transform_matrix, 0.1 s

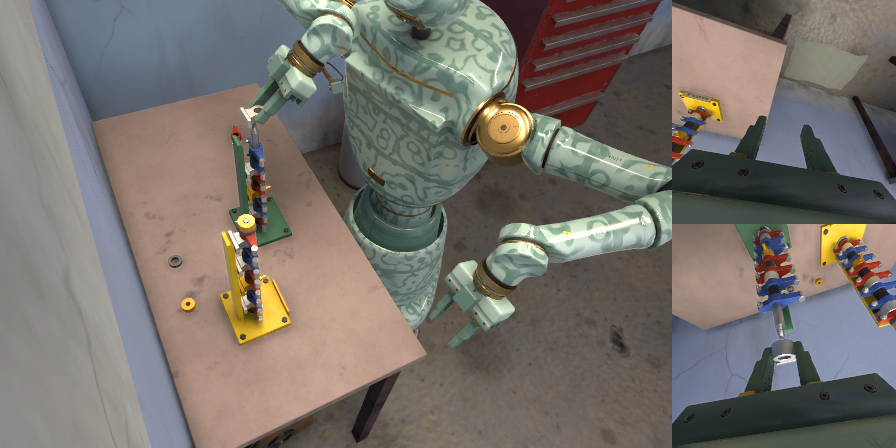R 425 -115 363, 63 -24 -74, 37 93 0, 28. L 405 400 206, 42 -9 -90, 21 98 0, 48. Base. Camera 869 511 1018, -46 -40 -80, -74 67 8
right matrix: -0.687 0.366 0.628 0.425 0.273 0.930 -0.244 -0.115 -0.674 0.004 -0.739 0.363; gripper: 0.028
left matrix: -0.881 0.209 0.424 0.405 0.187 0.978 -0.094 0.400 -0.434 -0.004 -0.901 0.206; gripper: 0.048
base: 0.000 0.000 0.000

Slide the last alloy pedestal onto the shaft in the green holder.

right matrix: -0.682 0.383 0.623 0.429 0.285 0.924 -0.255 -0.117 -0.674 0.003 -0.739 0.358; gripper: 0.001
left matrix: -0.882 0.209 0.423 0.405 0.187 0.978 -0.094 0.400 -0.434 -0.004 -0.901 0.206
